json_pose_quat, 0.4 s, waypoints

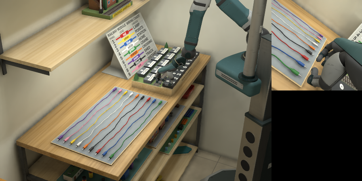R 370 329 928, -9 15 -99, 86 51 0, 9, tips 17 29 106, 18 65 107, 6 43 74. Base. Camera -1200 1541 2102, 71 -47 -52, -55 -84 0
{"arm": {"position": [0.370, 0.329, 0.928], "rotation": [0.075, -0.492, -0.866, -0.042], "gripper": 0.009, "thumb": [0.017, 0.029, 0.106], "index": [0.018, 0.065, 0.107], "middle": [0.006, 0.043, 0.074]}, "base": [0.000, 0.000, 0.000]}

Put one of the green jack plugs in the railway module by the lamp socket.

{"arm": {"position": [0.370, 0.329, 0.873], "rotation": [0.075, -0.493, -0.866, -0.042], "gripper": 0.010, "thumb": [0.017, 0.030, 0.105]}}
